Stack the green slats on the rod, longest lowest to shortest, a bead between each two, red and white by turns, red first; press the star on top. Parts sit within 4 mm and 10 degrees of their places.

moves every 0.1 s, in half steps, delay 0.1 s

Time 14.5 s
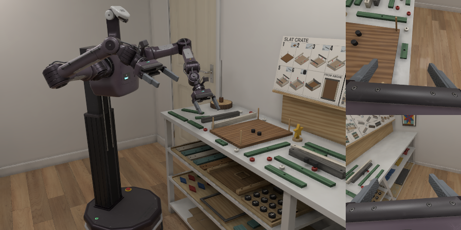C518 R492564544572542445439500421110e371561587 L545631662534571438412500452110e516554776

B554472498
B554472498
B552472498
B551473498
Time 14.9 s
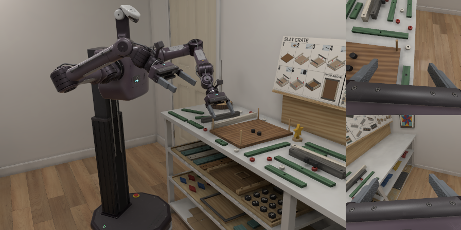C518 R507564523572542444438500421110e387561565 L561631640533571438412500452110e533554754

B550474498
B549475498
B547475498
B545476498
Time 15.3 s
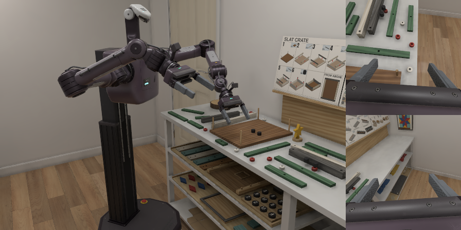C518 R521564502571542444438500422110e401561545 L576631618533571437412500453110e548554733

B543477498
B542478498
B539479498
B536481498
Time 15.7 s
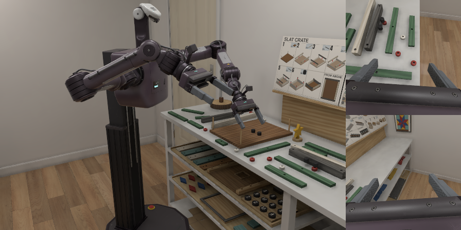C518 R533564483571542443437500422110e413561528 L588631600533571437411500454110e562554715

B534483499
B532484499
B529485499
B526486499
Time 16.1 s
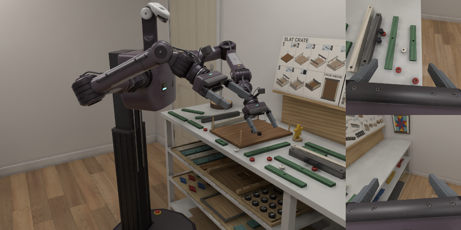C518 R542564469571542443437500422110e423561514 L598631585532571437411500454110e572554700

B522488499
B519490499
B516492499
B513493500
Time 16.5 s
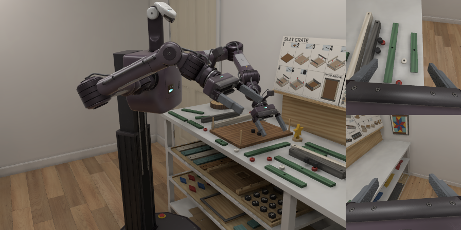C518 R548564459570542443437500422110e429561505 L605631575532571437411500454110e579554691

B510495500
B506497500
hold
hold
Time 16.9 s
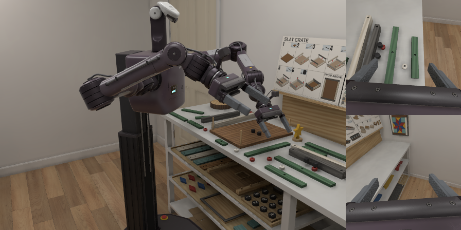C518 R551564455570542443437500422110e432561501 L608631571532571437411500454110e582554686

hold
hold
hold
L506506497500500500460
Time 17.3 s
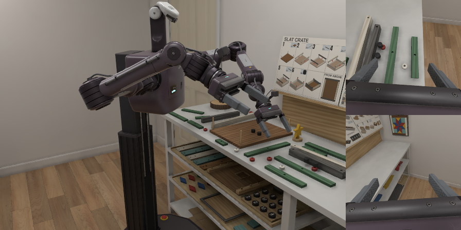C518 R551564456570542443437500422110e432561501 L607631572532570437411500454110e582554686

L513514494500500500460
L525528489500500500460
L538540482500500500460
R498496503 L546552476500500500460
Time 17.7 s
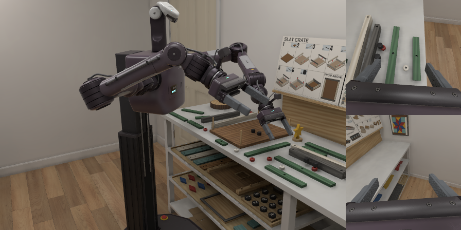C518 R551564455570542443437500422110e432561501 L611635569532571437411500454090e583556683

L551556471498500499468
L547552474
L540544479
L528530486
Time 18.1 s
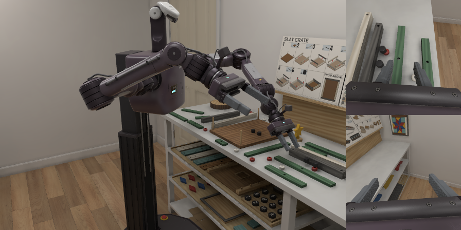C518 R551564455570542443437500422110e432561501 L621647563532571437411500454044e584563674

L517518494
L507506499500500500500
hold
hold
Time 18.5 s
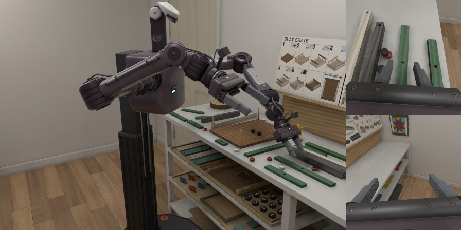C518 R551564455570542443437500422110e432561501 L626652561532571437411500455044e584567669

hold
L502504497
L503514490
L506528481
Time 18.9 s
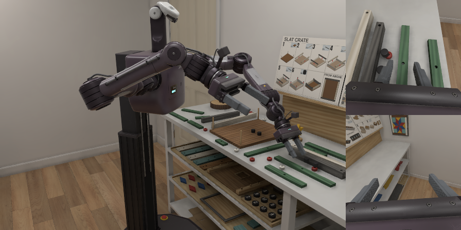C518 R551564455570542443437500422110e432561501 L626653560532571437411500455044e584567669

L512538475
L510542478
L508542486
L503532495
